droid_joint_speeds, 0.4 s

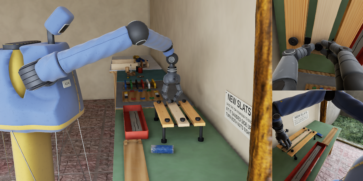R joints 113 -9 -107 81 -73 26 -25, 716 294 140, -1 1 -100, -91 -42 0, 16, tips 0 -20 176, 15 19 178, -15 19 178. Torso joints 599. Base. Camera 925 -1608 650, -22 95 -23, 97 22 -3

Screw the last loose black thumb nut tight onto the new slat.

[-0.06, 0.02, 0.08, -0.01, -0.09, -0.07, 1.60, 0.99, 0.000, 0.000, 0.000, 0.000, 0.000, 0.000, 0.000, 0.000, 0.000, -0.002, 0.000, 0.000, 0.000]
